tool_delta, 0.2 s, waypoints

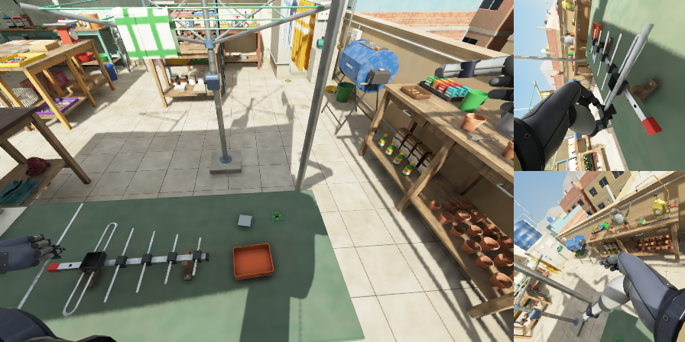R 286 87 278, -32 33 89, 95 11 30, 96, tips 15 -12 123, 21 106 124, 4 106 125, -13 107 122, -28 104 102. L -577 555 260, -7 75 66, -99 0 -10, 10, tips 15 -30 124, 15 -63 125, 7 -45 63, -10 -43 56, -22 -41 51. Base. Camera 721, 0 69 73, 100 0 0

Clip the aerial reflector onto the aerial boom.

R500500499 L539499533502501503490t501487496i502513496m500500500r499500499l501501501 B500500500
